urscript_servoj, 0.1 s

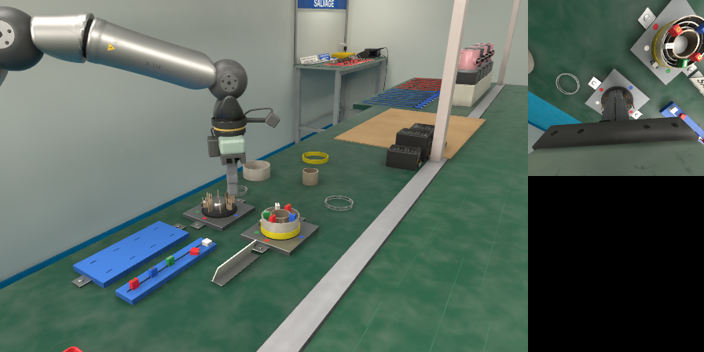R joints 29 45 -16 65 12 71 0, 552 -394 57, 0 0 -100, -70 -71 0, 1. Torso joints 331. Base. Camera -23 -879 386, 76 53 -37, 57 -82 -1
servoj([0.5023, 0.7929, -0.2872, 1.1343, 0.2136, 1.2413, 0.0027])
rq_move(254)
set_torso([0.331])
set_base([0.000, 0.000, 0.0000])

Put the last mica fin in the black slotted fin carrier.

servoj([0.5021, 0.7914, -0.2868, 1.1408, 0.2137, 1.2355, 0.0008])
rq_move(255)
